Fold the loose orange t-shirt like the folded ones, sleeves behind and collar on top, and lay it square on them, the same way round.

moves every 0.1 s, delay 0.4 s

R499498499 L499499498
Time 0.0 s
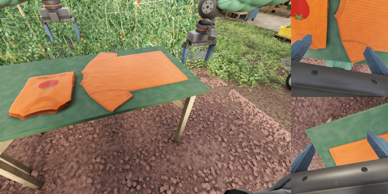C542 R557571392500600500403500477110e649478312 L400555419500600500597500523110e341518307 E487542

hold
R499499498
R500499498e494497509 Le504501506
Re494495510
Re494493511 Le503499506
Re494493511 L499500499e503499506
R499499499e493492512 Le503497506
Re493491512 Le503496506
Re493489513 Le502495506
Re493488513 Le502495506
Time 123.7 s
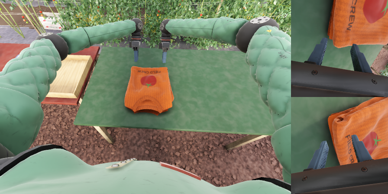C556 R532655432497589454494453412050e597560355 L482655435497588453494453412050e399581368 E508556

R501490506 L501489505504500500500
hold
hold
L501499499
hold
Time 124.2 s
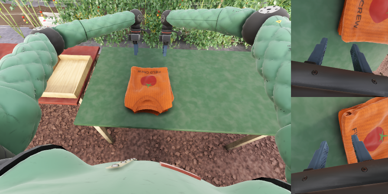C556 R532647440498594465494465407050e598554355 L483647443498594465494465407050e398576369 E508556

R502498496 L500497497
R508498488501500500500 L497494492
R515499479 L493490486501500500500
R518499474502500500500e522499492 L491488482502500500500
R517499472503500500500e522497492 L491487481502500500500
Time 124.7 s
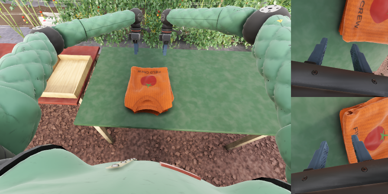C556 R532646440498594465494465406050e598554355 L483646443498594466494466406050e397576369 E508556

R515500473504500500500 L490488481503500500500
R515502472504500500500 L490489481504500500500
R514503472505500500500 L491491481504500500500
R514502472505500500500 L491490482504500500500e487497495
R513502471506500500500e521497489 L491490482505500499500e485496494
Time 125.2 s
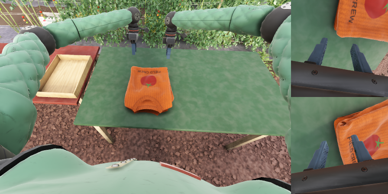C556 R539647429498595469494469405050e614549349 L479642436498595468494468405050e386574365 E508556

R512503471506500500500e519495489 L491490481505500499500
R511503471506500499500e518499489 L490490481505500500500
R510504469506500500500e519502488 L490491481506500500500
R509505468506500500500e518502488 L491492481506500500500
R509506465506500500500e517501488 L490492481506500499500
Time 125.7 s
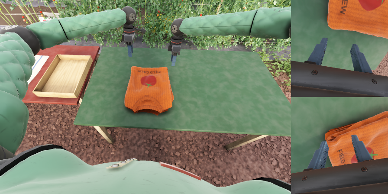C556 R546648415499598479494479402050e629544341 L473637427499597477494477403050e373570360 E508556

R508508463506500500500 L491493481505500499500
R508511461506500500500 L490494481505500500500
R507513460505500500500 L491493481505500500500
R506515460504500500500e511507491 L491494480505500500500
R505516463504500499500 L490494480504500500500
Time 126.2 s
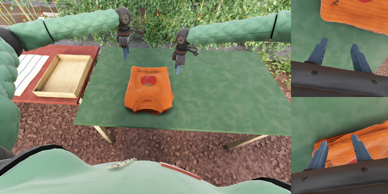C556 R550651399499599490493490401050e642541332 L468633418500599488493488401050e362568353 E508556

R503515467503500500500 L490494481504500500500
R503517472502500500500 L490495481503500500500
R502516479 L490494481502500500500
R500517484 L491495480502500500500
R500518489e496512504 L490495480
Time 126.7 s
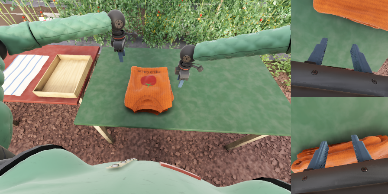C556 R553660380500600499493499400050e650544326 L462631409500600496493496400050e352567346 E508556

R499519491e492512507 L490495480
R499518493 L490494480e491496492
R499516494 L490495479
R499513496 L490495480
R494509497 L491496479
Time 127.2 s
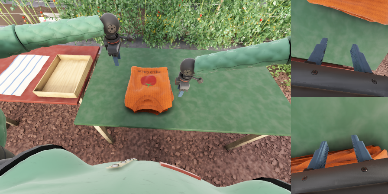C556 R553668372500600500493500400050e651548325 L457629400500600500493500400050e346566341 E508556

R489505498 L490495480
R488502499 L490496480
R490500499 L490497479
R491498500 L490497479
R492498500 L490497479
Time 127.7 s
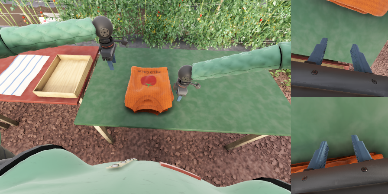C556 R551677370500600500493500400050e648554328 L451627389500600500493500400050e337564333 E508556

R492499499 L490497479
R493499499 L491498481
R494499499 L495498487
R495499500
R496499500
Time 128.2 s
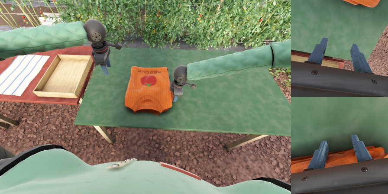C556 R546677370500600500493500400050e646555330 L446626380500600500493500400050e332563326 E508556

R498499499
hold
hold
hold
hold
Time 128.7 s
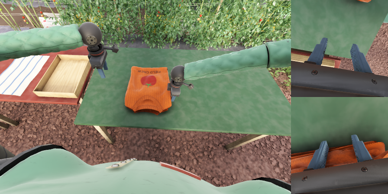C556 R543677370500600500493500400050e643556332 L444626375500600500493500400050e329563323 E508556

R504499499500500500540 L501499498500500500540
R508499499500500500540 L501499499500500500540
R511498499500500500540 L501498499500500500540
R512498499501500500540 L501498499500500500539
R513497499501500500535e505498496
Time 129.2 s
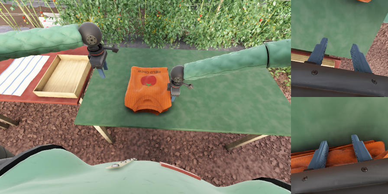C556 R543677370500600500493500400050e644556332 L444626375500600500493500400050e329563323 E508556

R514496498e505496496
R515493499
R517489499
R519482499
R520478498
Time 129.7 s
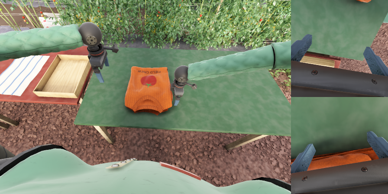C556 R549677370500600501493501400110e648554329 L444626375500600500493500400110e329563322 E508556

R519475498
R518473498
R517473497e511485488
R516474497e510484489 Le503499505
R515474497
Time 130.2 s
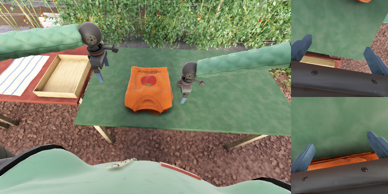C556 R558668370500600501493501400110e656548321 L444626375500600500493500400110e329563322 E508556

R514473497
R514471497
R513471496
R513470497e508486488
R513469496e506485489
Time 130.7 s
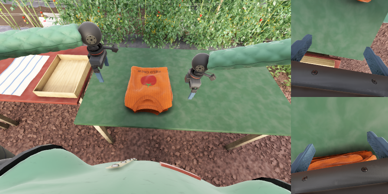C556 R566654369500600501493501400110e663539313 L443626375500600500493500400110e329562323 E508556

R512466496e506485488
R510466496e508488487
R511465496e508488486
R509467496e504488490
R506479497
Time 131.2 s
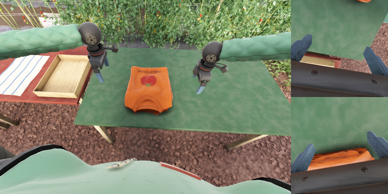C556 R572639368500600501493501400110e669531304 L443626375500600500493500400110e329562323 E508556

R502490499
hold
hold
hold
hold
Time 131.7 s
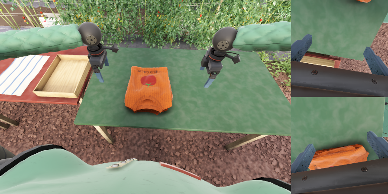C556 R576626367500600501494501400110e672526298 L443626376500600500493500400110e329562323 E508556

hold
hold
hold
hold
hold
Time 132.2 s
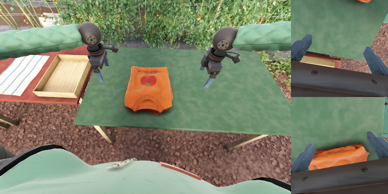C556 R575626367500600501493501400110e672526298 L443626375500600500493500400110e329562323 E508556

hold
hold
hold
hold
hold
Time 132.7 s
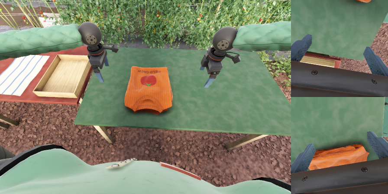C556 R576626367500600501493501400110e672526298 L443626375500600500493500400110e329562323 E508556

done
